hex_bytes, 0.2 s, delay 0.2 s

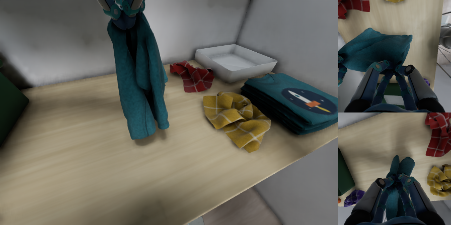R -80 19 338, -15 98 11, 80 18 -58, 2, tips 0 -6 125, 10 0 125, 0 10 124, -11 0 124. L -58 21 197, -8 98 16, 81 15 -56, 4, tips 0 5 123, 12 0 123, 0 -13 121, -4 0 125. Base. Head -8 45. Camera 1091, 0 71 71, 100 0 0

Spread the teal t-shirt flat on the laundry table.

86A8237928867E98ECFFF80080080080080080080080080080080080081B7C07A98828538E3FFF800800800800800800800800800800800800800800800800800
